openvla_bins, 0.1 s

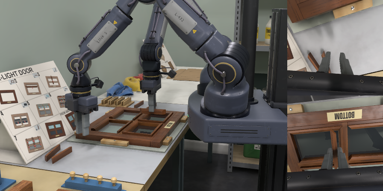R 35 51 1470, 3 97 22, -32 22 -92, 11. L -201 116 1203, 0 97 22, 76 14 -63, 22. Base. Camera 460, -1 -97 -22

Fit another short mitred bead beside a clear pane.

126 133 122 128 128 128 0 114 133 121 128 113 124 50 128 128 128
